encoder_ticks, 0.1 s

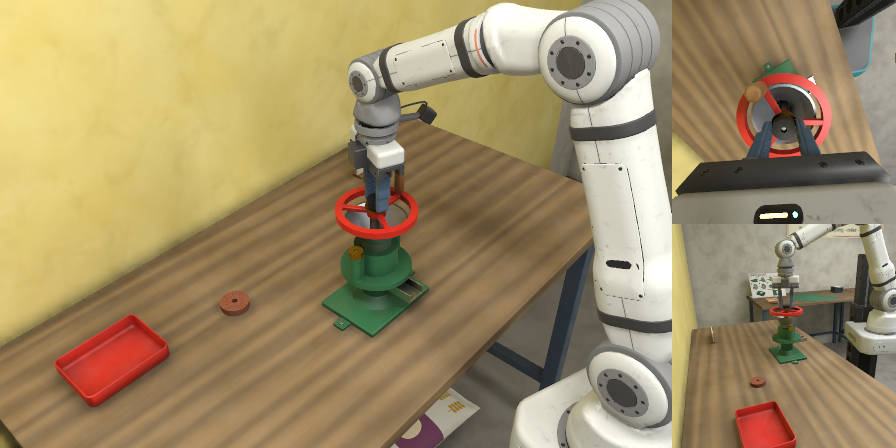R joints 78 17 101 0 62 107, 166 -486 1055, 0 1 -100, 9 100 1, 33. Torso joints 481. Base. Camera 644 321 1709, -35 -72 -60, -88 46 -3
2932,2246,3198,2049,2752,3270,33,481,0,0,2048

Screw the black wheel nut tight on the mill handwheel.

2933,2249,3195,2052,2758,3597,1,481,0,0,2048
